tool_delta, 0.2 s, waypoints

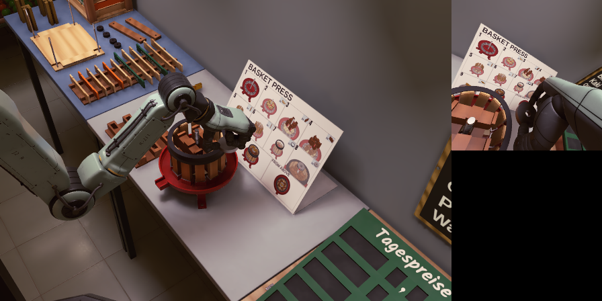R 12 901 887, 2 100 0, 95 -2 31, 28, tips 22 24 129, 22 89 130, 8 54 76, -13 52 67. Base. Camera 1103, 0 72 70, 100 0 0

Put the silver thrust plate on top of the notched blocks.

R547469467501502479485t500507498i501493497m500500500r500500500 B500500500
